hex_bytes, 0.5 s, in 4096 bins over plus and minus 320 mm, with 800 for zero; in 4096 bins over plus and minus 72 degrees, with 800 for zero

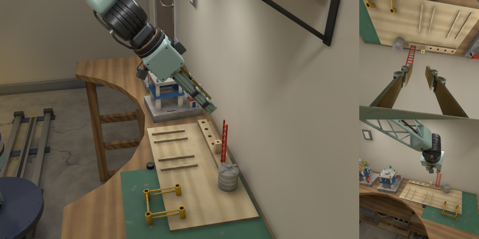R 72 537 973, 62 77 14, -20 -2 98, 48. Camera 772, 0 53 85, 100 1 0

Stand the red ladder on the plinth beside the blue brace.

7FE7118DA8167FB809B98
